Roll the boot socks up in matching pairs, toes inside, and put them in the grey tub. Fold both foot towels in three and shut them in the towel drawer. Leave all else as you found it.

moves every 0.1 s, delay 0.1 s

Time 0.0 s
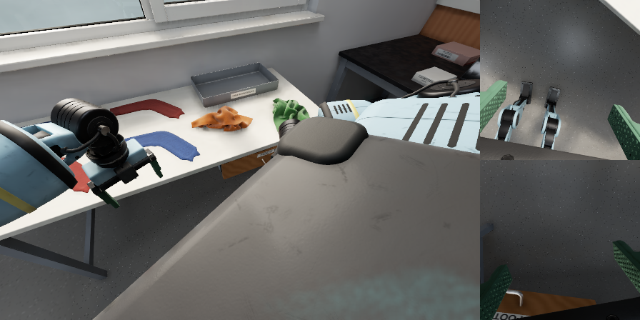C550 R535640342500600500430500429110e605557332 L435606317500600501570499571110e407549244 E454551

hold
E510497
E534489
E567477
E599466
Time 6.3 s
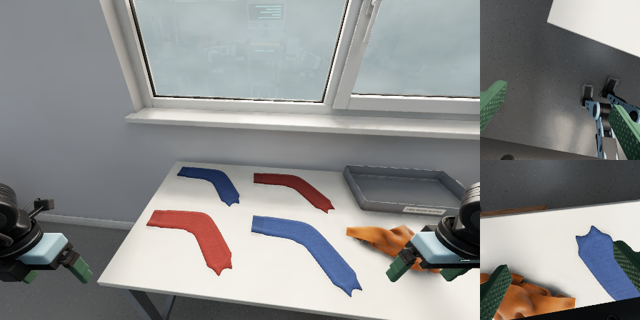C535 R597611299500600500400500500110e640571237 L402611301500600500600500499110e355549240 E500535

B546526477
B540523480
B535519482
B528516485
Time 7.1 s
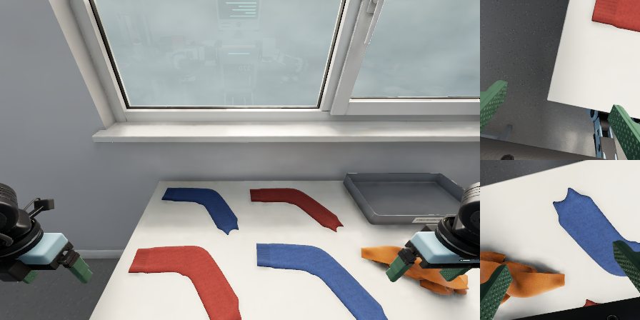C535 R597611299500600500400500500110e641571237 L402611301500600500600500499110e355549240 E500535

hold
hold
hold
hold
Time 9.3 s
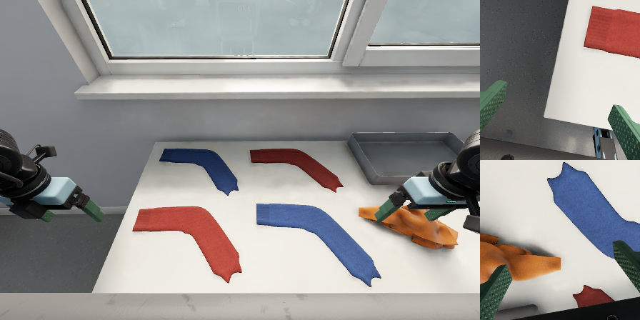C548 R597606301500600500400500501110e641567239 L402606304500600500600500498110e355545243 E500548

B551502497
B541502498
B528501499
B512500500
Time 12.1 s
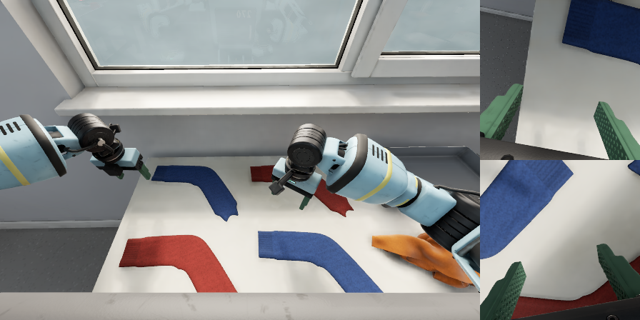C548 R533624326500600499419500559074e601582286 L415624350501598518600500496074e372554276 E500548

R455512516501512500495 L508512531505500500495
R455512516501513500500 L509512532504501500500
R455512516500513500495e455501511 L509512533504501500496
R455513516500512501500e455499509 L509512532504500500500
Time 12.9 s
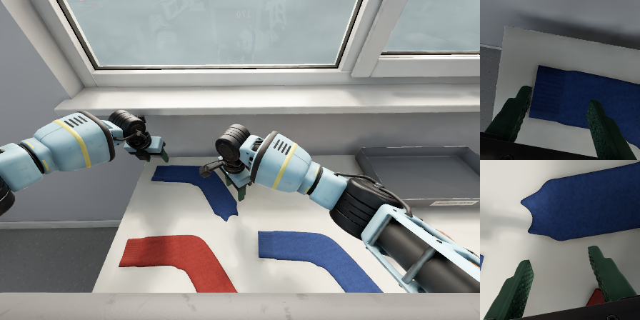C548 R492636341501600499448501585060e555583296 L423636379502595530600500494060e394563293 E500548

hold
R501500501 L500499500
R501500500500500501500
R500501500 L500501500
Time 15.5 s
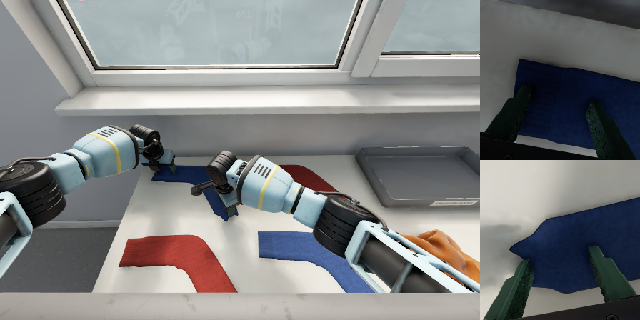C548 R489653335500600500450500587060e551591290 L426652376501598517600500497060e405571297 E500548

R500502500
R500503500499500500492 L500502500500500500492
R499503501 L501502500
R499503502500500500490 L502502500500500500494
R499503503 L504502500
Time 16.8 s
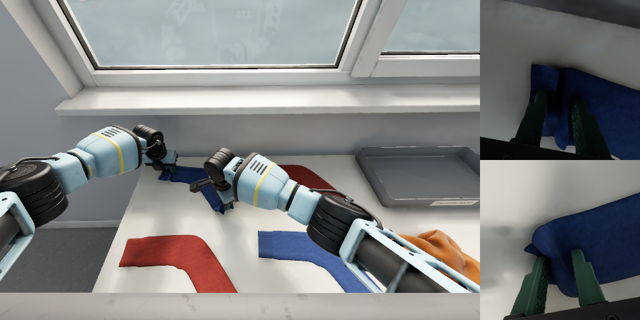C548 R487653338499600500450500587021e547589291 L429652375501598518600500497021e406571297 E500548

R499503503500500500493 L503502500499500500494
R498503503 L504502500
R499503503499500500495 L504502500500500501494
R499503504 L504502500
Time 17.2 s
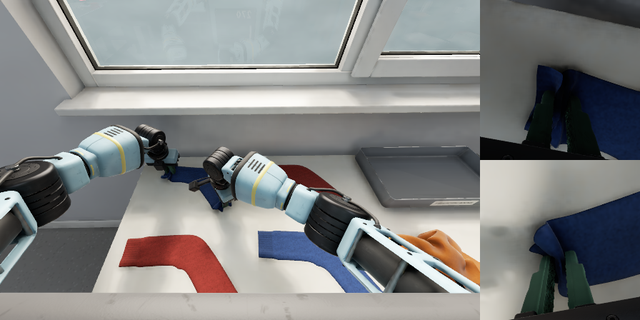C548 R486653339500600500450500587013e546589291 L430652375501599517600500497014e407571298 E500548

R499503503 L503502500500500500500
R499503502
hold
hold
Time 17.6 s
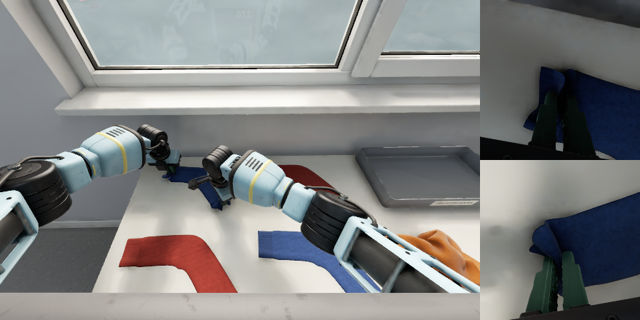C548 R485653340500600499450500587007e544588291 L432652375500598517600500497008e407571298 E500548

R501503501500500499497 L501502500500500500497
hold
hold
R501503500
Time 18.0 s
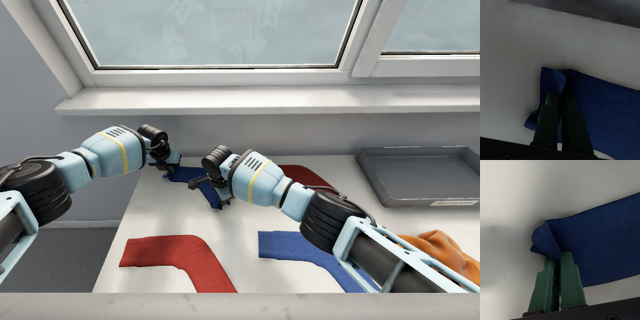C548 R485653340500600500450500587005e544587291 L432652375500598517600500497006e407571298 E500548

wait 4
R501493493e510500502 L500492493
R500482486e517501503 L500482486
R500475483e516500503 L499475483
R500474483 L500474482
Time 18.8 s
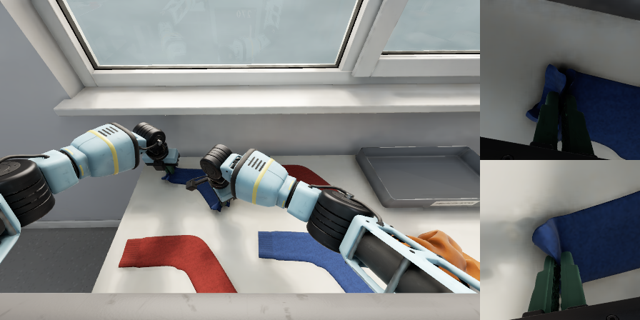C548 R485648336500600500450500587004e548588292 L432647371500598517600500497006e402568296 E500548

R502473487 L502473486
R503472490 L504472490
R505471491 L505471491
R505471491 L505471491
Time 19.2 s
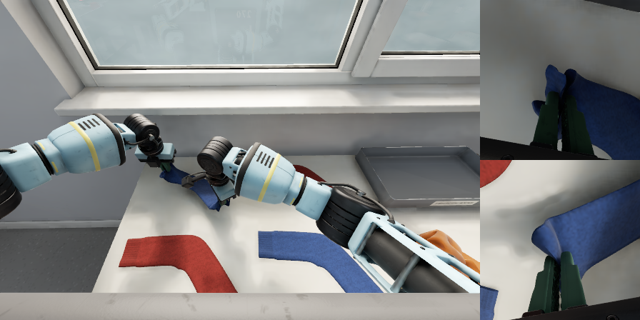C548 R486634330500600500450500587004e554587293 L433633365500598518600500497006e392561293 E500548

R505471491 L504471491
R504471491e510486509 L504471491
R504470491500500500500e513477513 L504471491e493483498
R505470491e514473514 L505470491
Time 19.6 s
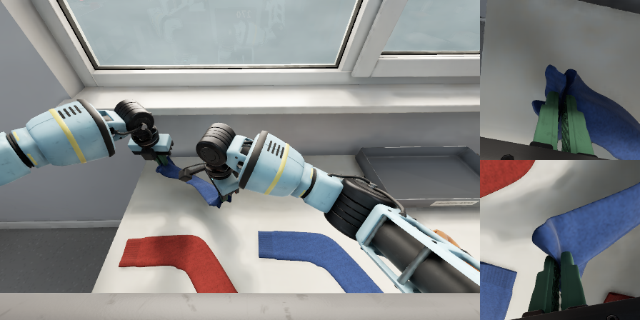C548 R488621326500600500450500587004e558581297 L435620361500598518600500497006e388554291 E500548

R505471491e513471513 L505470491
R506474491e513470512 L507474491
R514482494e520476508 L515482496
R525494498e526490502 L524494498
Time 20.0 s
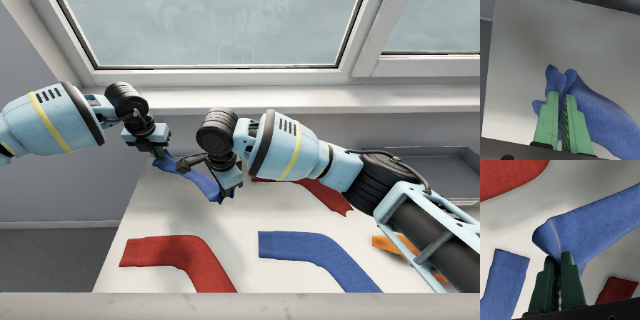C548 R492610323500600501450500587004e565569302 L439609358501598518600500497006e387549291 E500548

R530500500e529500498 L530500500
R530500500 L530500500
R530499500 L529499500
R529499500 L529499500
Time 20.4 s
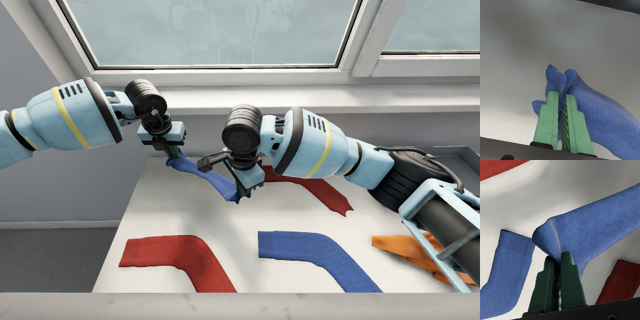C548 R505610323500600500450500587004e578569301 L451609357500599517600500497006e394549296 E500548

R529500500 L530499500
R530500500 L530500500
R530499500 L530499500
R530499500 L530499500
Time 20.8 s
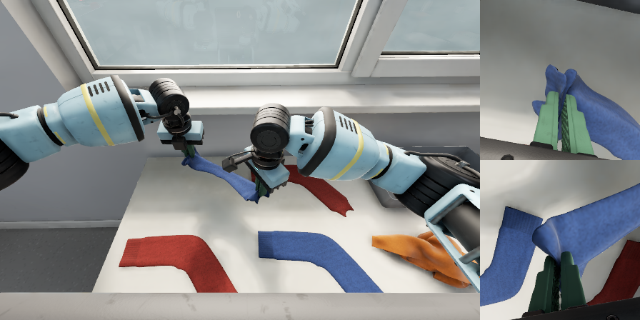C548 R518610322500600500450500587004e589570297 L464608357500599517600500497006e403550301 E500548

R530499499 L529499500
R529500499e526495490 L529500500
R529500500 L530500500
R527499500 L528499500
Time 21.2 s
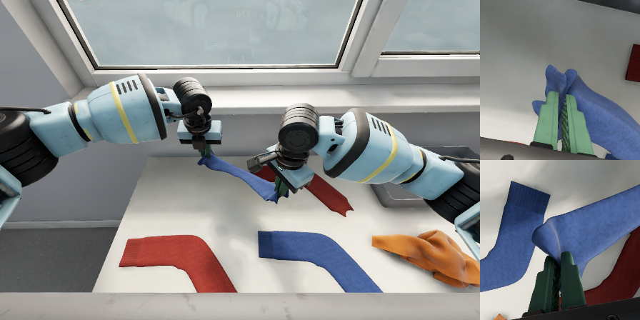C548 R531609322500600500450500587004e601568292 L477608357500599517600500497006e414550304 E500548

R517500500 L517499500
hold
hold
R499500500
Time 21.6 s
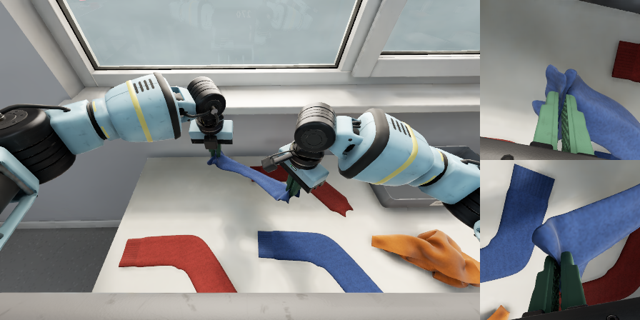C548 R535609322500600500450500587004e604568291 L482608357500599517600500497006e417550305 E500548

hold
B499499500
B491497500
B478492500
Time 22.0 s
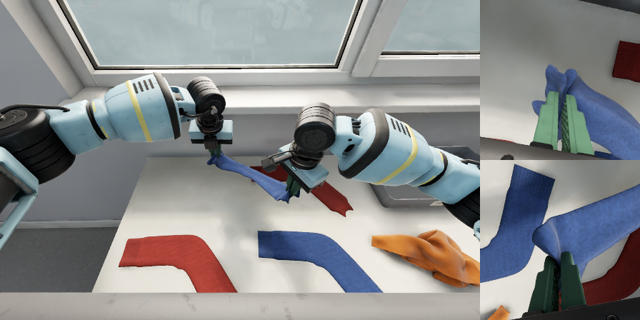C548 R535609322500600500450500587004e604568290 L482608357501599517600500497006e417550305 E500548

B464487499
L502497495 B453483499
B446481499
B445480500
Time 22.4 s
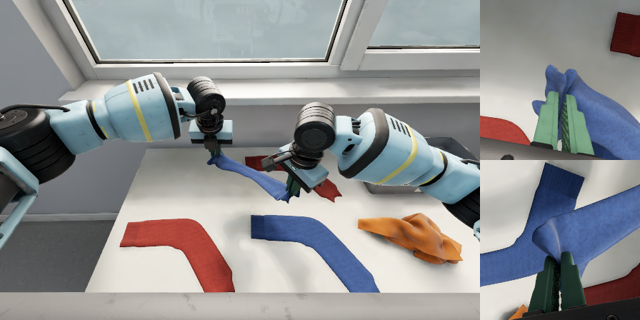C548 R535609322500600500450500587004e604568291 L482608357501599517600500497006e417550305 E500548

B449481500
B457484500
B468489499
B482494499
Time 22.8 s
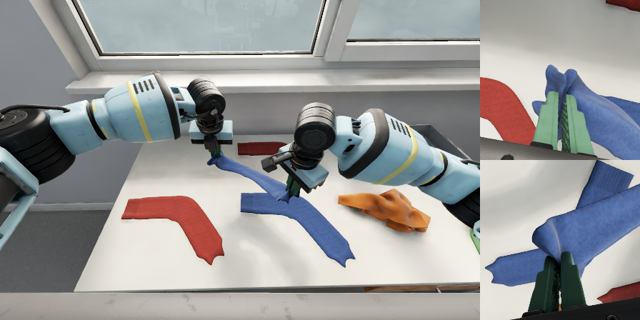C548 R535609322500600500450500587004e603568292 L482608357500598517600500497006e417550306 E500548

hold
hold
hold
hold
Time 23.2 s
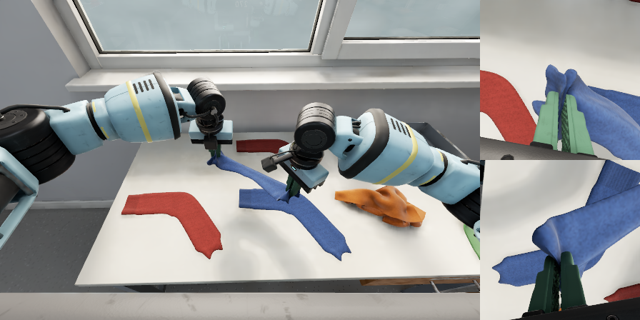C548 R535609322500600500450500587004e604568290 L482608357501599517600500497006e417550305 E500548

hold
hold
hold
hold
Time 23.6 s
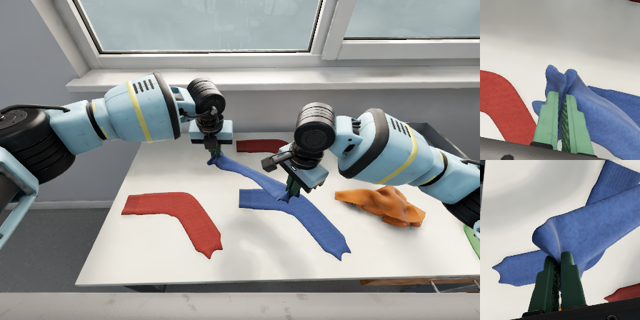C548 R535609322500600500450500587004e604568291 L482608357501599517600500497006e417550305 E500548

hold
hold
B500499500
B501494500
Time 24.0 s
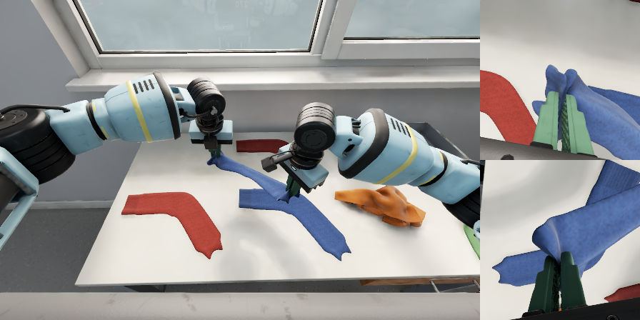C548 R535609322500600500450500587004e604568291 L482608357501599517600500497006e417550305 E500548

B502486499
B502478499
B502473499
B503469499
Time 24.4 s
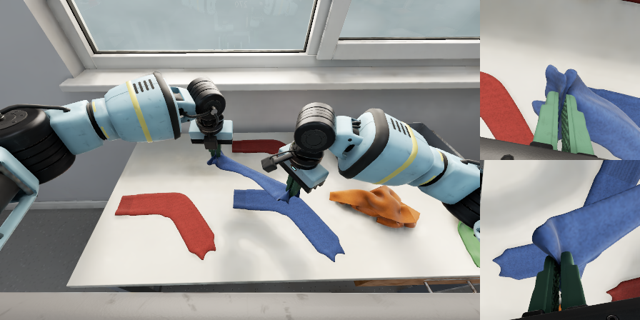C548 R535609322500600500450500587004e603568290 L482608357501599517600500497006e416550305 E500548

B503468498
B503468498
B503471499
B502476499
